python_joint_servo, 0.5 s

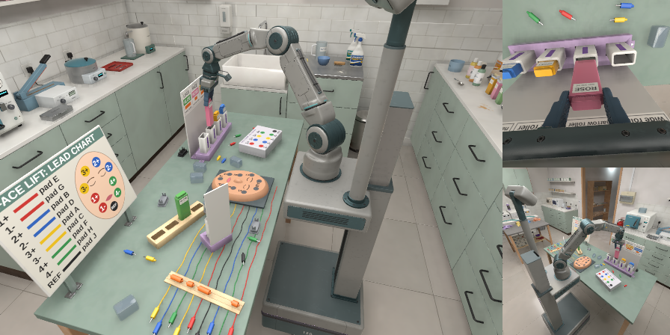R joints 36 34 18 80 -8 58 -18, 626 -233 255, 18 0 -98, -1 100 -1, 45. Torso joints 564. Base. Camera 61 1022 831, 22 -78 -58, -96 -27 -1
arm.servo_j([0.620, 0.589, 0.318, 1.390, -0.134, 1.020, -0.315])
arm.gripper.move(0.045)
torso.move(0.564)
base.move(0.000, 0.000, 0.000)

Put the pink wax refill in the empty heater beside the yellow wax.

arm.servo_j([0.616, 0.605, 0.313, 1.413, -0.139, 0.981, -0.312])
arm.gripper.move(0.035)
